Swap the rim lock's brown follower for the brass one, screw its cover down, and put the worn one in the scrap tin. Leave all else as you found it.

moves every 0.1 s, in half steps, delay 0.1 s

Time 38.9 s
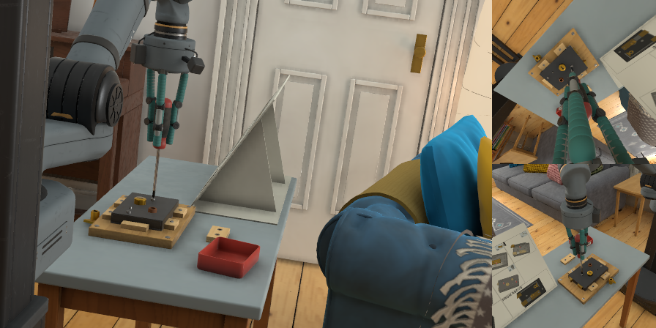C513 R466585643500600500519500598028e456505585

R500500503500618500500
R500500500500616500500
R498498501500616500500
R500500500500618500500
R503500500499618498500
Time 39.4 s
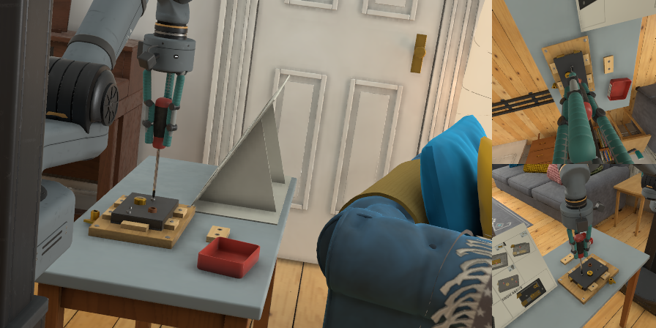C513 R466585644500600500597500526028e455505586

R503500500499618498500
R500500500500618500500
R500500500502618499500
R502498499500618497500
R500498497499616498500
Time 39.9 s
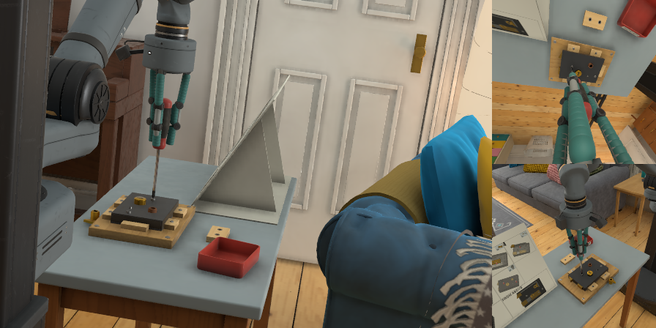C513 R466585644500600500565500424028e453504587

R500500500500618500500
R500500500500618500500e498500501
R500500500499618498500
R502498499499618498500
R499498498500618500500
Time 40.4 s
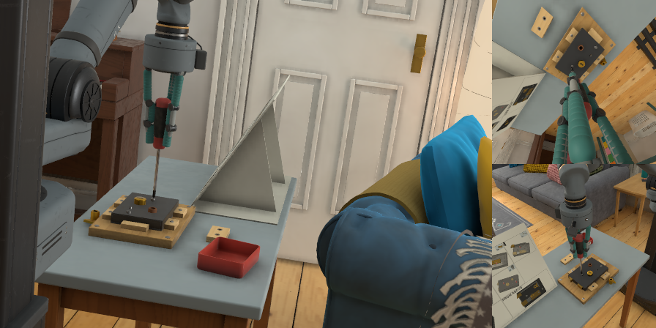C513 R466585643500600500460500408028e452503587

R499500498499616498500
R499500498499618498500
R497500500499610498500
R497500500499568498500
R500500500499522498500
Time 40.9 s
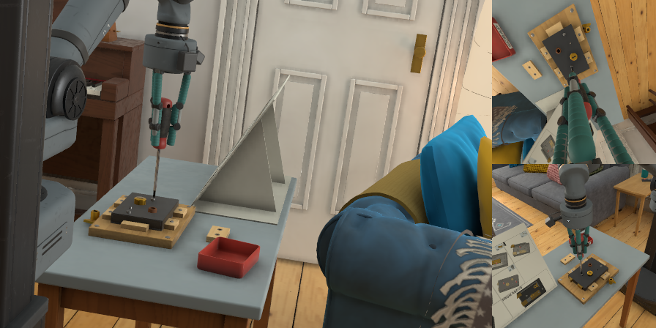C513 R466585643500600500400500494028e449503587

R502500499500504500500
hold
hold
R500504500
R498510501
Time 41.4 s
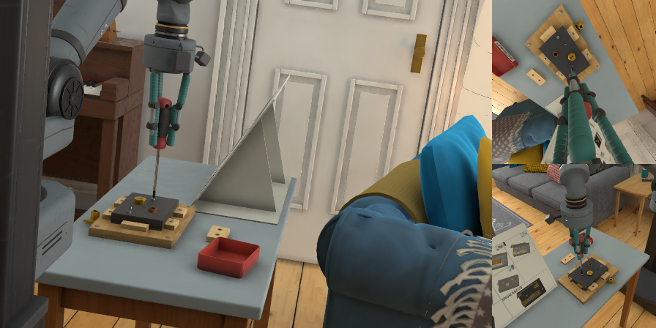C513 R466585643500600500400500505028e449504588

R498510501
R501510502500492500500
R501510502500452500500
R501508502500406500500
R501508502500386500500
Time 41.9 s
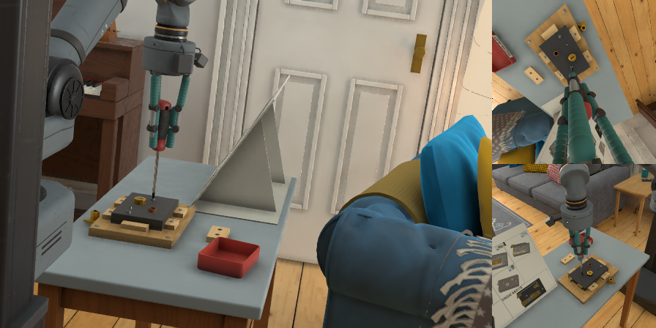C513 R466586643500600500401500489028e449504588

R504508502501380502500
R504508502501380502500
R502508503501382502500
R500508503502380499500
R500508503502380499500
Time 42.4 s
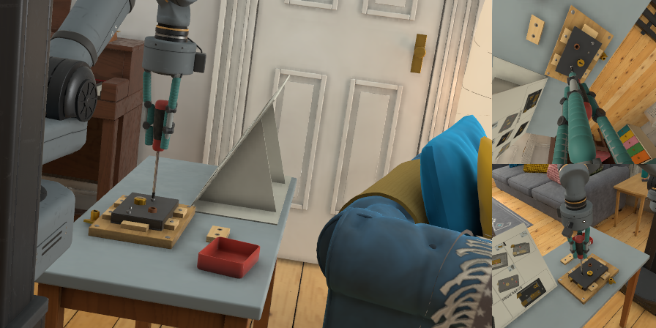C513 R466586643500600500464500407028e452504587

R502508503501380502500
R502508503501380502500
R500508503501380502500
R500508503500380500500
R500508503500380500500
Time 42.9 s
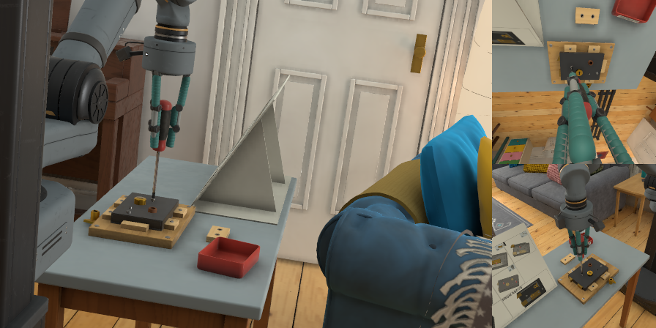C513 R466586643500600500569500428028e454504587

R500508503501380502500
R500508503501380502500
R500508503501380502500
R498508501500380500500
R498508501500380500500
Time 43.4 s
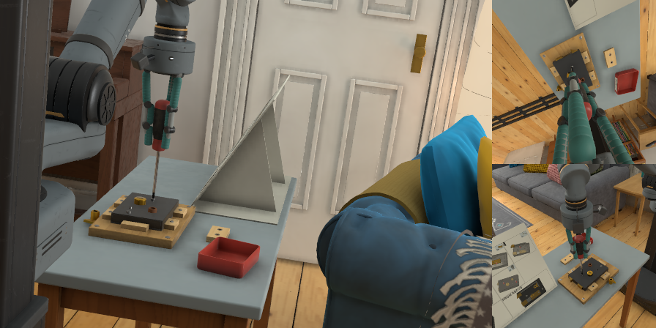C513 R466586644500600500595500530028e455505586

R500508500500380500500
R502508499501380502500
R502508499501380502500
R500508500500388500500
R500500503499430498500
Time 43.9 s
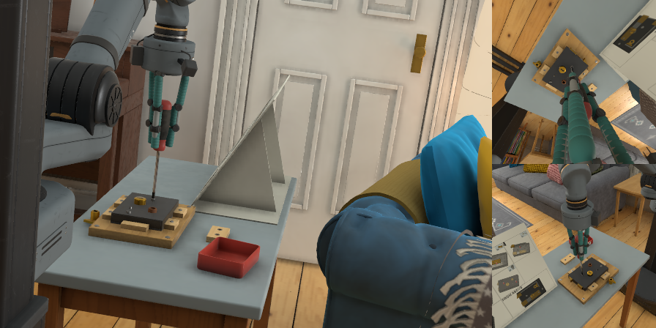C513 R466586643500600501514499599028e456505585

R501492502499482498500
R501490502500544500500
R500490500500594500500
R500498500500614500500e502500499
R500502503499616498500
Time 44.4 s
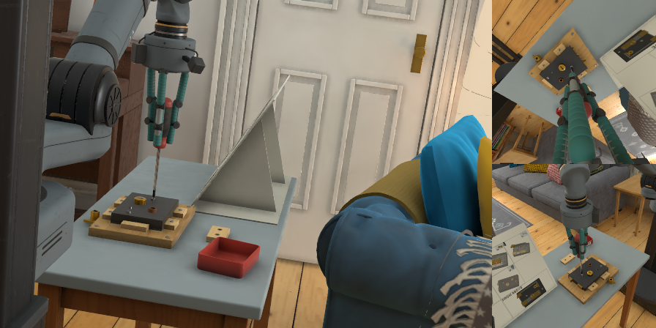C513 R466585643500600500519500598028e456505586

R501500502499616498500
R498500501500618500500
R500500500502618499500
R503500500502616499500
R502498499500618500500
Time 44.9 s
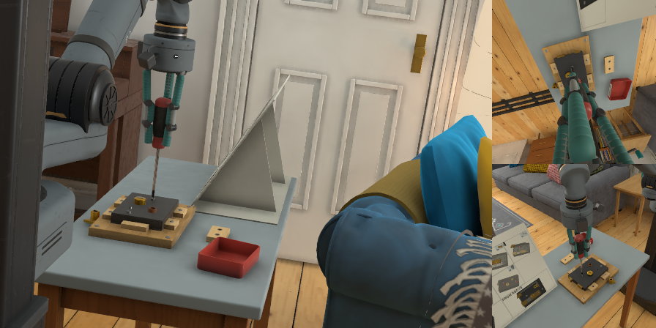C513 R466585644500600500597500526028e455505586

R500500500500618500500
R500500500499618498500
R502498499499618498500
R502498499500618500500
R502500499500618500500
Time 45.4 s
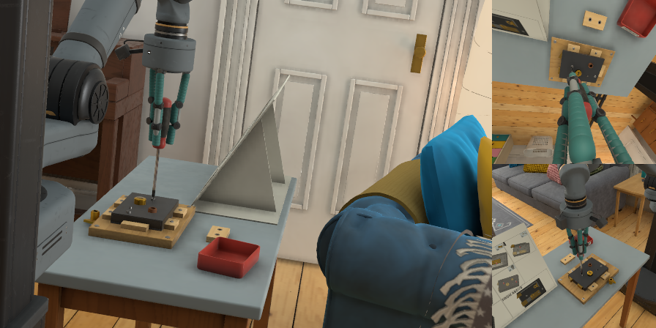C513 R466585644500600500565500424028e453504587

R500500500499618498500
R500500500499618498500e497500502
R499500498499618498500
R500500497500618500500
R499498498500616500500
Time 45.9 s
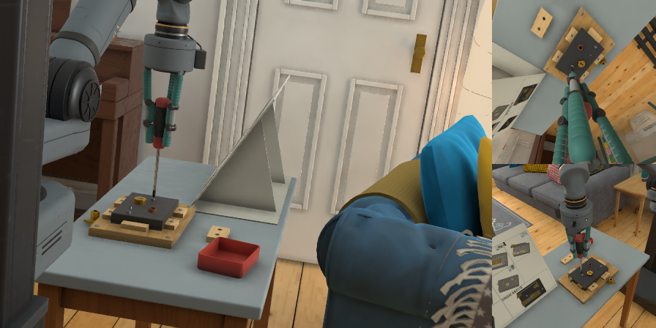C513 R466585643500600500459500409028e452503587

R497498500499618498500
R498500501499618498500
R500500500499610498500
R499500498499568498500
R499500498
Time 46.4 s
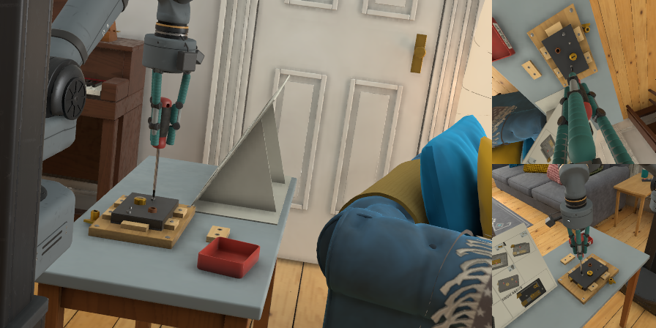C513 R466585643500600500400500494028e449503588

hold
R500500500500500500500
hold
hold
R500504500
R500508500
